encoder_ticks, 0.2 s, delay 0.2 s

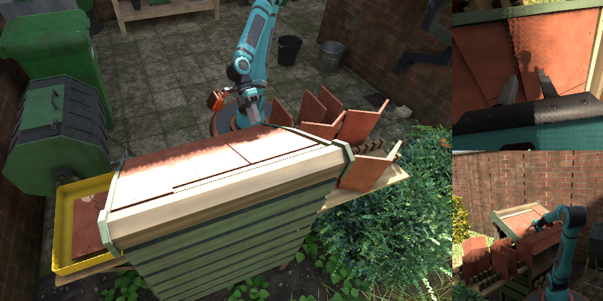R joints -11 -28 138 55 41 11, 456 196 908, 48 64 -61, 34 50 80, 42. Base. Camera 1204 502 1630, -57 -34 -75, -51 86 0
1927,1730,3615,2678,2512,2178,42,0,0,2048

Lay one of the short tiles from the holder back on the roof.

1774,1671,3580,2456,2601,2283,42,0,0,2048
